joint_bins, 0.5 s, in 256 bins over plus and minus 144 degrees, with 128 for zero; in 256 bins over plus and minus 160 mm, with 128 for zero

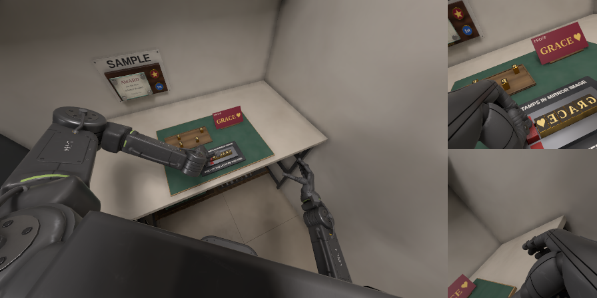R joints -17 16 -3 102 -50 9 148, 484 -191 74, 61 78 -10, 79 -61 6, 81, tips 13 -10 103, 18 89 104, 3 90 105, -11 90 102, -24 88 86. L joints 76 48 -119 121 13 -74 149, 467 168 55, 27 -31 -91, -78 -63 -1, 0, tips 18 -37 67, 15 -39 104, 5 -37 62, -8 -34 55, -19 -33 50. Torso joints 764. Base. Camera 123 17 624, 57 14 -81, 23 -97 0

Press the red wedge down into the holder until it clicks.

128 128 128 128 128 128 128 255 128 128 128 128 128 128 128 128 128 128 128 128 128 128 128 135 131 130 135 136 125 124 0 128 128 128 128 130 127 128 128 128 128 128 128 128 128 128 129 128 128 128
